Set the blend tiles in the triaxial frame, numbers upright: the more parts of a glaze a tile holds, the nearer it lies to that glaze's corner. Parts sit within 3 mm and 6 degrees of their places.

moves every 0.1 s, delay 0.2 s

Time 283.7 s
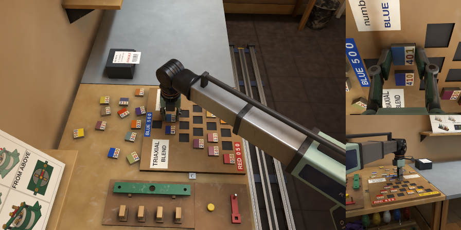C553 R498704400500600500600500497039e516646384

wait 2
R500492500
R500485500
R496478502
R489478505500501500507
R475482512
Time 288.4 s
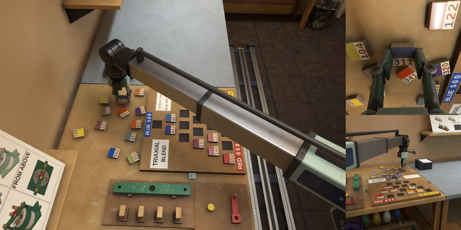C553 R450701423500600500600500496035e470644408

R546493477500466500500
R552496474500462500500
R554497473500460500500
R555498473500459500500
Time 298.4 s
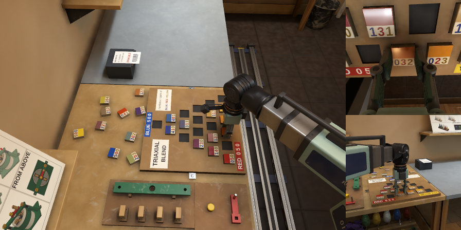C553 R549704384500600500504500600035e565646365

hold
hold
R500492500
R499484500
R495477499500499500500
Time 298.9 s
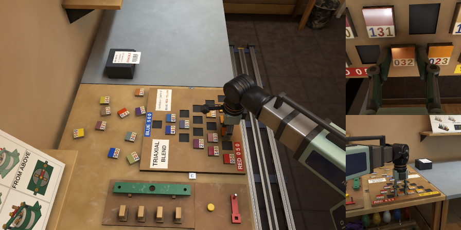C553 R549704384500600500504500600042e565646365

R488477496500498500503
R473483492500495500500
R458490487500492500500
R445495483500489500500
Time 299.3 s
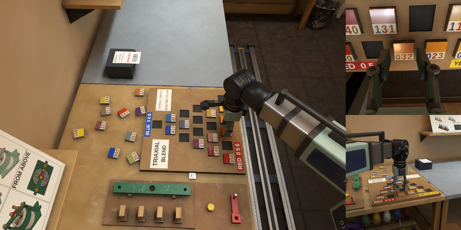C553 R548698384500600500503500600043e564641365

R437497480500488500500
R433497479500487501500
R432498478500487501500
R432499478500487501500
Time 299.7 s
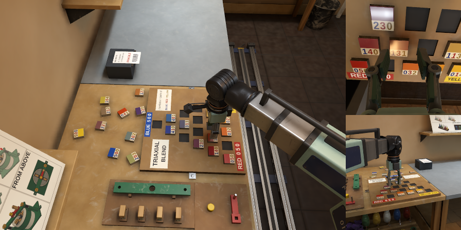C553 R532695379501600500492500600045e550639362

R432501478500487500500
R432502479499487500500
R432504479499487500500
R433505479499487501500
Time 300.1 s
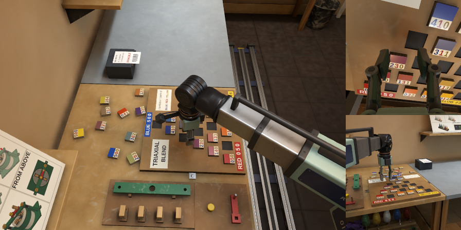C553 R510695372500600501477500597045e529638357

R433506478500487501500
R433507478500487501500
R434507479500488500500
R442507482500489500500
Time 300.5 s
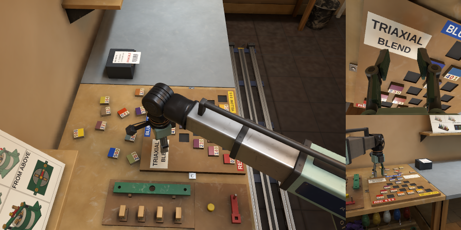C553 R487696365500600500463500593045e509640353

R453505485500492500500
R471503490500495501500
hold
hold
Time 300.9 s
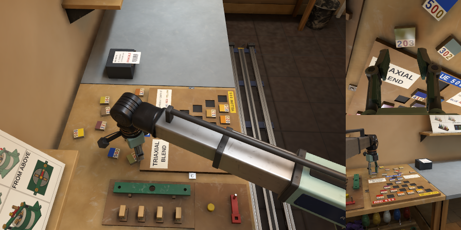C553 R467699359501600500451500587045e489642348

R500500500
hold
hold
R500511500
R500521500
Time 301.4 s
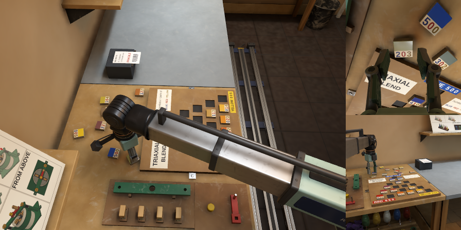C553 R464699358500600500450500586045e486642347

R500524500
R500519500
hold
R500504500
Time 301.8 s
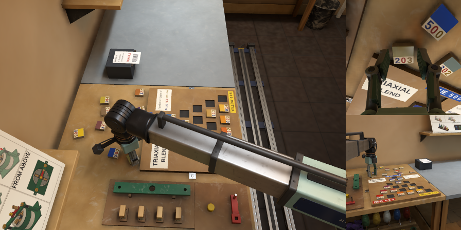C553 R464705358500600500450500586045e486646347

hold
R500500500500499500482
hold
hold
hold
